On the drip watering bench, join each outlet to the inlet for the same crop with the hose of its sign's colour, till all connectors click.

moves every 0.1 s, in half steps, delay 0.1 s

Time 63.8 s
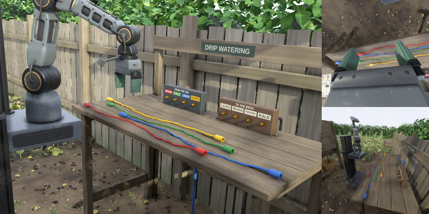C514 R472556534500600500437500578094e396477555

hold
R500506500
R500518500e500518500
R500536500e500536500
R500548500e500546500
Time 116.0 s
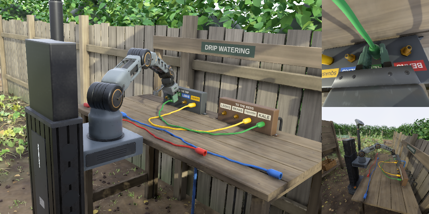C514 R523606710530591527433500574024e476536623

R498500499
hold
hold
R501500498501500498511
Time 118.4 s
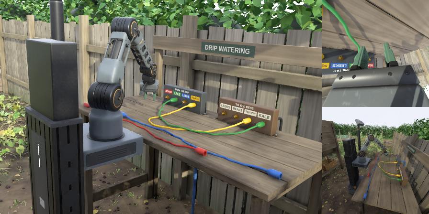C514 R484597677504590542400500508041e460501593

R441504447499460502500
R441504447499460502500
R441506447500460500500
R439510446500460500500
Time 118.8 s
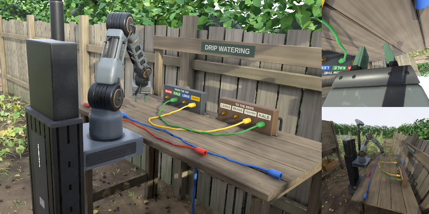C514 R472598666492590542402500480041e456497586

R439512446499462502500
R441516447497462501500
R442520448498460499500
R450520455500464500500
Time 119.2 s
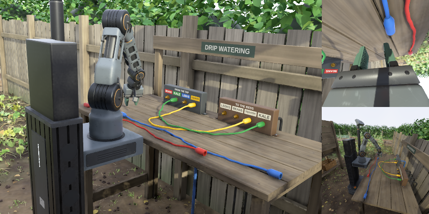C514 R459602655481591537411500454041e454495581

R460516465500472500500
R475508476500484500500
R488504489
R499502497499498502500
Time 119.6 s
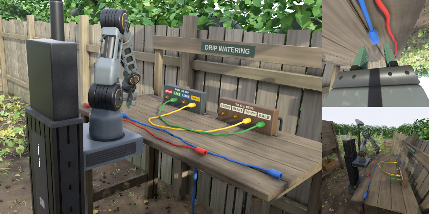C514 R453604650476591535418501442041e452495579

R502500501
hold
hold
R500516504
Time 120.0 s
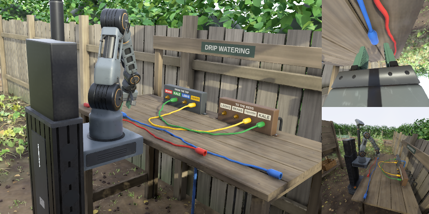C514 R453604650475591534419500442041e453495580

R499532506500498500500
R498540508
R499540506
R500536504
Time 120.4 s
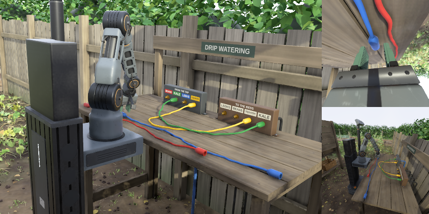C514 R453611651475591534419500441041e454498587

R498530503500500500460
R499518502
R500508500
hold
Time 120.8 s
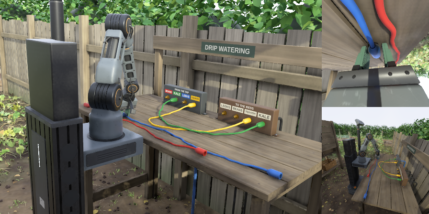C514 R453616652475591534419500441026e455499591

hold
hold
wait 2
R500478500
R504452505500502500500
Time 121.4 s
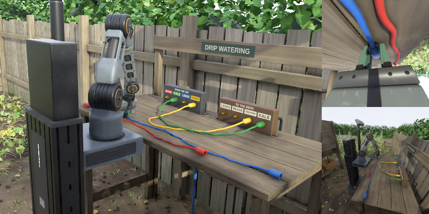C514 R453616652475591534419499441024e455499590

R519434515500512500500
R535432527500524500500
R546452536500532500500
R550478541501536498500
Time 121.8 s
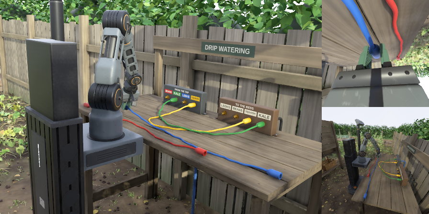C514 R458602656479591537413500451024e454496582

R554494543500538500500
R554496543500538500500
R555494541500538500500
R555494541501538498500
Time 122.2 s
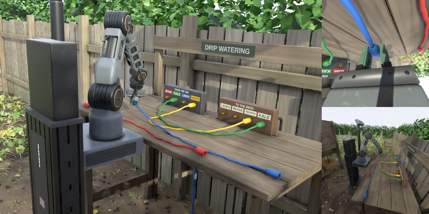C514 R469601664489591541403499476024e456498587

R555496541501538498500
R553496540500538500500
R553496540500538500500
R554494538500538500500
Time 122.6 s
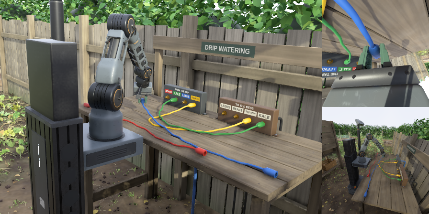C514 R480600673501591542400500503024e459500592

R554494538500540500500
R555494537500540500500
R555496532503538499500
R559498525503538499500
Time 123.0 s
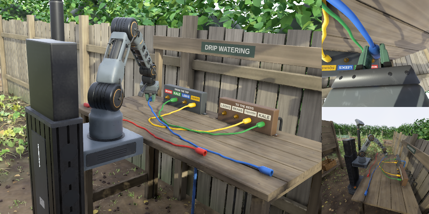C514 R492598681513591540405500530024e462504598

R561500514500538500500
R562500508500538500500
R564500500500538500500
R567504497500538500500
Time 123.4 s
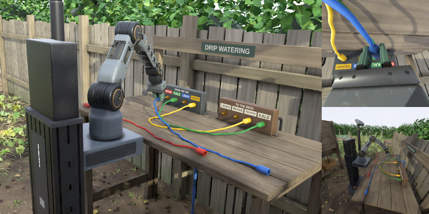C514 R505598684523591535417500555024e466508602

R567520500500534500500
R564536505500530500500
R550544510500518500500
R530540513500508500500
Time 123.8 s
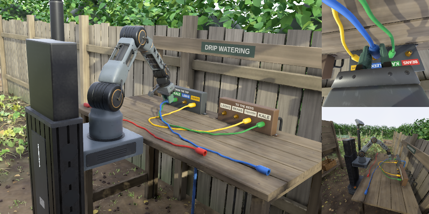C514 R519603684530591529432500573024e472514607

R512526507
R503510502
R500500500
hold
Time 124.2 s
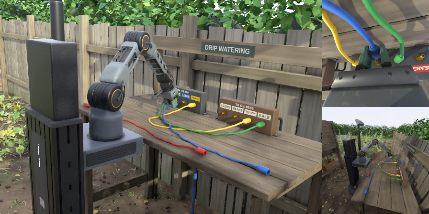C514 R521608686531591529433500574024e474517609

R502498501
R515494506
R530490513
R537492519
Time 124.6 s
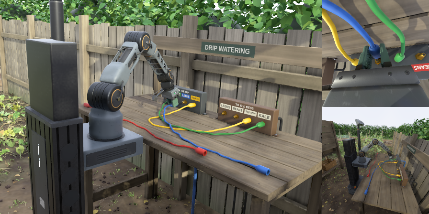C514 R524607687531591528433500574024e475518610

R534494525
R528498523
R525498521501500498500
R520500516
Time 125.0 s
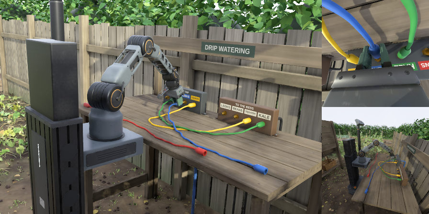C514 R531606692531591529433500574024e478523612

R517500514
R515500513
R514500512
R509500508
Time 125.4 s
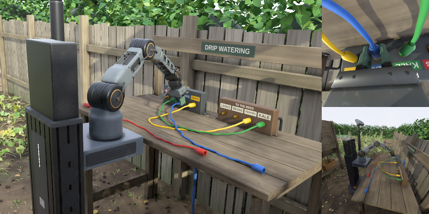C514 R533606694531591528433500574024e480526614

hold
hold
R514500512
R523500520
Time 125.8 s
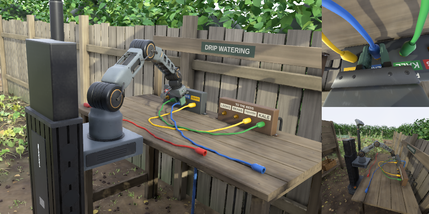C514 R534606695531591528433500574024e480527614

R527500525
R529500526
R529500526
R521500519
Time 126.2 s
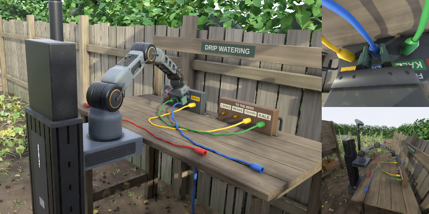C514 R536606696529592526433500574024e482530616

R516500512
R509500505
R503500502
R501500498
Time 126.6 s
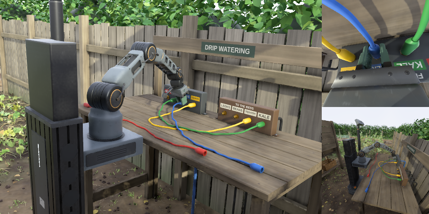C514 R536606696530591528433500574024e481529615

R499500497
hold
hold
R501500498501500498511
hold
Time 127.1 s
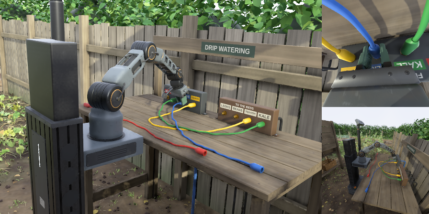C514 R536606696531591528433499574024e481528615

hold
hold
hold
hold
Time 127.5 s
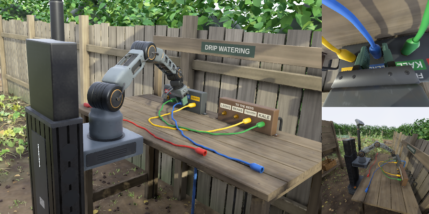C514 R536606696531591529433500574035e481528615

R498494499500500500506
R493476492500502500500
R490456478500504500500
R494446446500510500500
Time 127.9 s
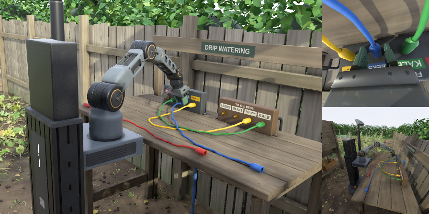C514 R535603695531591529434499575041e480524613

R506452418500516500500
R520470398500522500500
R529490390498526499500
R535502388497528501500
